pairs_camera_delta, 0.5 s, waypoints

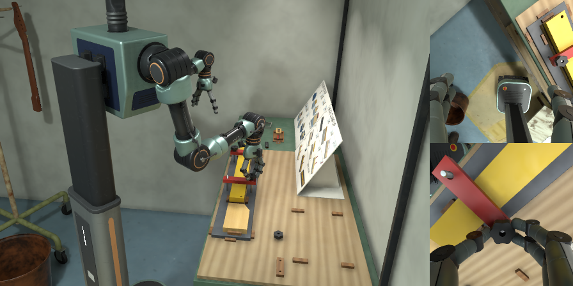R 151 132 1657, 1 91 42, 75 -28 60, 26, tips 0 -22 144, 12 22 146, -12 21 146. L -47 -174 1948, 0 91 42, 69 30 -65, 126, tips 0 75 145, 12 -74 147, -12 -74 147. Base. Camera 936, 0 -91 -42

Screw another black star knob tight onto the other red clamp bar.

R: position x=-2 y=-1 z=+2 rotation rx=+0.4 ry=+59.3 rz=+27.5 grip=-14 thumb thumb_x=+0 thumb_y=+19 thumb_z=-8 index index_x=+0 index_y=-17 index_z=-6 middle middle_x=+0 middle_y=-15 middle_z=-5 | L: position x=+0 y=+0 z=+0 rotation rx=-0.1 ry=+0.0 rz=+0.0 | base forward=+0 left=+0 turn_left=+0.0
